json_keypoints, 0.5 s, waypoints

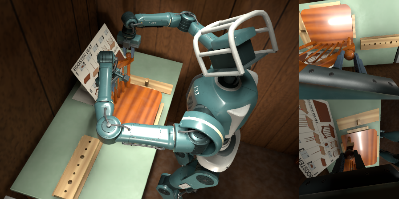R 539 -159 326, 1 0 -100, -98 -19 -1, 29. L 493 107 327, 0 0 -100, 15 99 0, 29. Base. Camera 35 763 1302, 22 -57 -79, -89 -44 7
{"right": {"points": [538.0, -158.6, 446.0, 562.5, -154.1, 326.2, 515.0, -163.5, 325.9]}, "left": {"points": [493.1, 107.6, 446.6, 496.6, 131.4, 326.5, 489.0, 83.0, 326.7]}, "base": [0.0, 0.0, 0.000]}

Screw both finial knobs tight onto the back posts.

{"right": {"points": [537.7, -158.2, 444.1, 565.4, -171.0, 324.4, 512.4, -146.3, 323.9]}, "left": {"points": [492.6, 107.1, 444.5, 515.1, 129.4, 324.5, 469.6, 84.5, 324.6]}, "base": [-0.1, 0.0, 0.000]}
